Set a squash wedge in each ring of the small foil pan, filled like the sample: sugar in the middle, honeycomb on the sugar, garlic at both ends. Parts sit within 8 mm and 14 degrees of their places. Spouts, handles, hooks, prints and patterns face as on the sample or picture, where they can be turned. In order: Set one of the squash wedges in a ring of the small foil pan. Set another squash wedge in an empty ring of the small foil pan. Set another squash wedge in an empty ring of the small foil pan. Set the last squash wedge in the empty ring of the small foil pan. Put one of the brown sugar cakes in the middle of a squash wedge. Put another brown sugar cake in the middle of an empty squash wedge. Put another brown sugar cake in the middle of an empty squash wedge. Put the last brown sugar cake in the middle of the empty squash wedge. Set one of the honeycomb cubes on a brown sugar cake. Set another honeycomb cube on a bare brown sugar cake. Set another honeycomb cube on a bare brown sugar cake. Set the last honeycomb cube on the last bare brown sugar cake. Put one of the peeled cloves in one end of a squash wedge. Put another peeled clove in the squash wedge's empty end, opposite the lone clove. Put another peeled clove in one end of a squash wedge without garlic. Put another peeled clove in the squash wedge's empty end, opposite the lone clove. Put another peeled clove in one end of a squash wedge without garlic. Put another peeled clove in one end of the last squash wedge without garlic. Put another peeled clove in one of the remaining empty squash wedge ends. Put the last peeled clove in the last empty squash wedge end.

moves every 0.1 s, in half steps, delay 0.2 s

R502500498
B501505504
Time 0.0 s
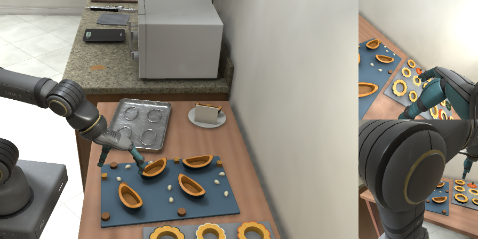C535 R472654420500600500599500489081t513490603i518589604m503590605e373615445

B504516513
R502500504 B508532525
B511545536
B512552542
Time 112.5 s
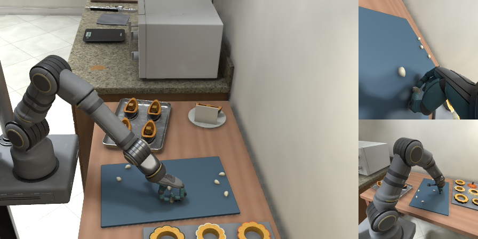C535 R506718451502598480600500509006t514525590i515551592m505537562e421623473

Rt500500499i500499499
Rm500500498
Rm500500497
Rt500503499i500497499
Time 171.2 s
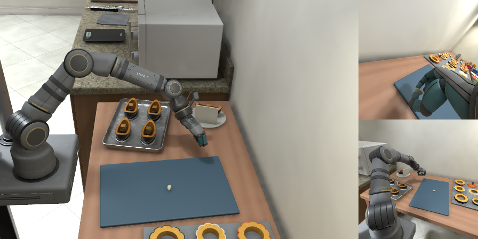C535 R528704508526596509548495412003t515526590i515548592m505537559e427635518

R435498590490460507500
R435498588490460507500
R435498588490460505500
R433500590490462505500
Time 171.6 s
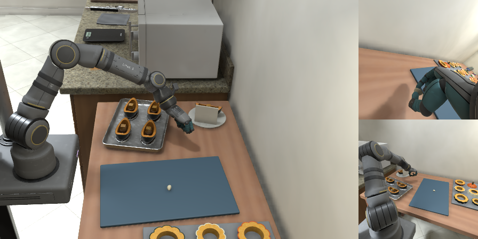C535 R516704525520597510569493428003t515526590i515548592m505537559e416629520

R433500590490460505500
R433500590490460503500
R433500590490460503500
R435504588490462501500
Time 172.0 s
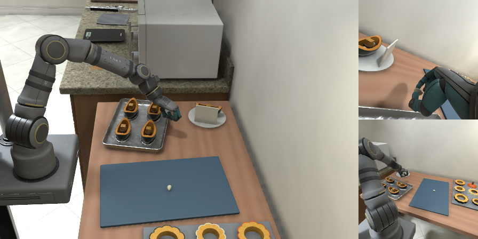C535 R503704542515599507585491448003t515526590i515548592m505537559e408626520

R442510577492466500500
R453518563494470500500
R470526540496480500500
R487530519496488500500
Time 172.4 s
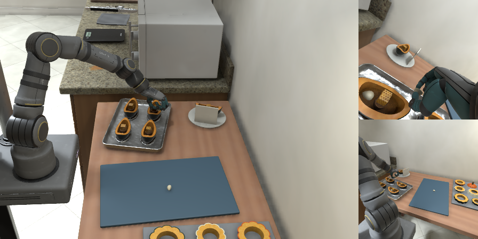C535 R490704558513599504595488471003t515526590i515548592m505537559e402624520

R496526504
R502520498
R502512498
R502508498
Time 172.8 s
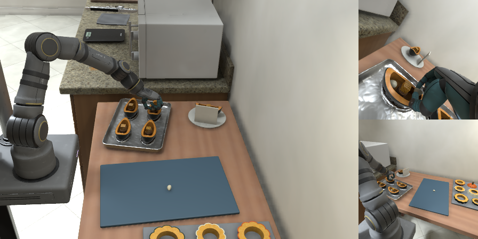C535 R486710563513599503597488481003t515526590i515548592m505537559e401626523

hold
hold
hold
Rt501501500
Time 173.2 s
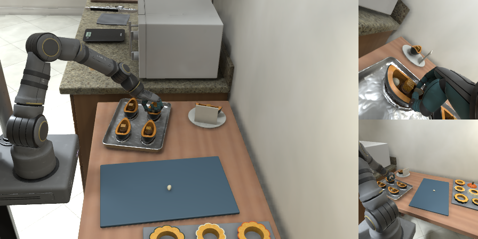C535 R486712563513599503597488481003t515526590i515548592m505537559e401627524

Rt500501500i500499500
Rt500499500i500501500
Rt500499500i500502500
Rt500498500i500502500
Rt500500499i500500499
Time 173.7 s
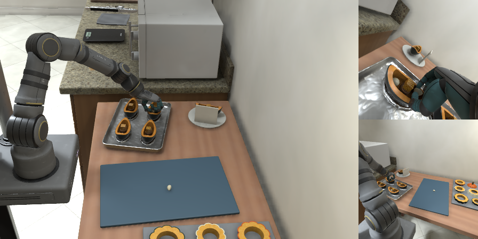C535 R486711563513599503597488481004t515526591i515548593m505537559e401627524

R502498498t500497500i500503500
R502494498t499495500i499507499m500500502
R502486498t500497500
R502474494m500500503
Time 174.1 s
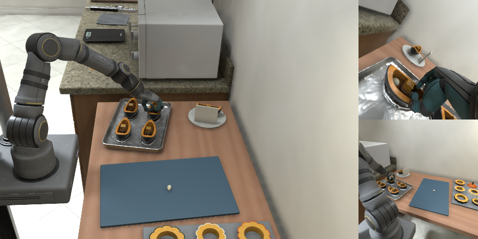C535 R486711563513599503597488481006t515525590i515550592m505537559e401627524

R505466478500498502500t500501500
R512462457t500499500i500503500m500500502
R520472425500498504500
R529482400498500504500
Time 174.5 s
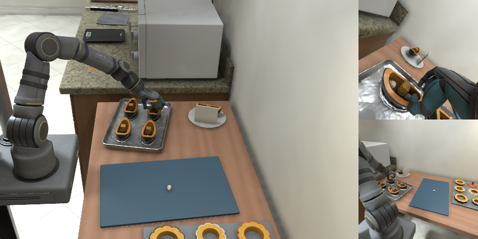C535 R487708562513599503598488481012t514522590i514556591m505537561e401625521

R532492386498500506500
R534496384
R532500382498500504500
R530500382498500504500
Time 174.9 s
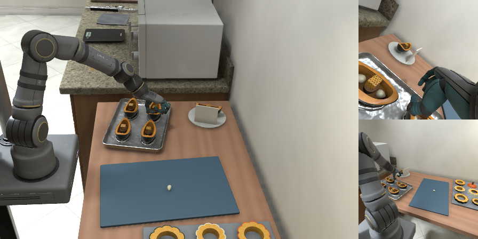C535 R491704546510599503598491482015t514521590i514559591m505537562e402620512

R528500382
R526500382500500504500
R522500381498500504500
R520498381498500504500
